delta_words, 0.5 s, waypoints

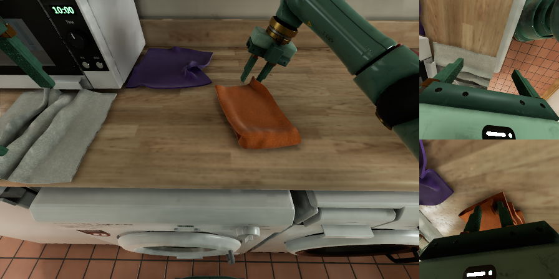R 121 290 454, -35 94 -1, 94 35 -1, 35. L -254 157 176, 0 99 11, -1 11 -99, 108. Base. Head 0 52. Camera 1242, 0 78 62, 100 0 0

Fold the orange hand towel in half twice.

R right 1 down 3 tipaway 0 close 7 L right 0 B500500500
